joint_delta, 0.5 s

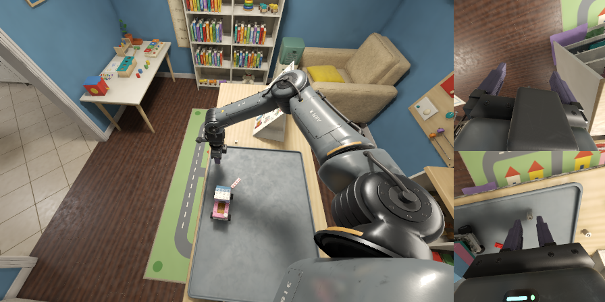R joints 84 50 -120 82 -55 1 -86, 489 -388 68, 0 0 -100, 50 -87 0, 31. L joints -12 109 -51 105 -25 5 101, 207 611 97, 0 0 -100, 0 -100 0, 94. Torso joints 562. Base. Head -55 58. Camera 200 -57 831, 31 -44 -84, -82 -58 0

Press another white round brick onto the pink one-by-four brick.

R482490499482515499495501 B500500500
